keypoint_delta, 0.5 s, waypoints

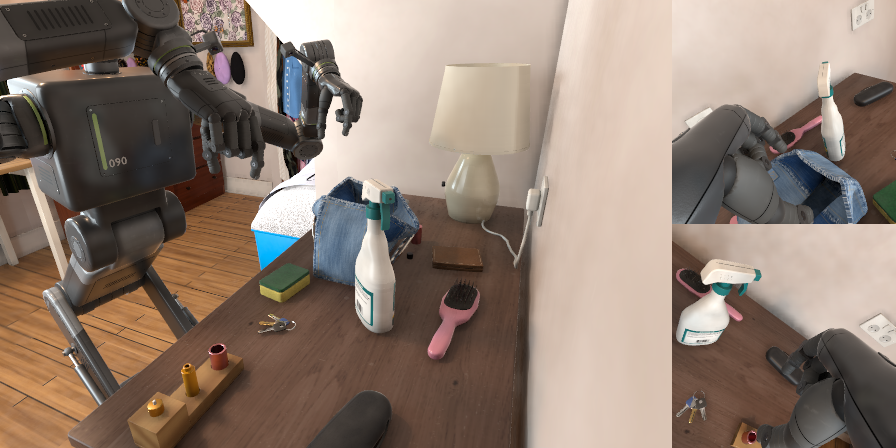R -153 159 576, 0 100 0, 90 0 -44, 39, tips 15 9 125, 15 82 126, 6 43 74, -10 40 66, -22 39 60. L -6 169 889, -12 91 -41, -70 22 68, 42, tips 15 -4 125, 15 -79 126, 6 -44 74, -10 -40 67, -21 -39 59. Base. Camera 472, -1 40 92, 100 2 0

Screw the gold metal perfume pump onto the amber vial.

R473565438518499484479500515t501516498i501480498m500500499r500500499l500500499 L468576454485458426453450453t500484499i500507500m500500500r500500500l500500500 B500500500
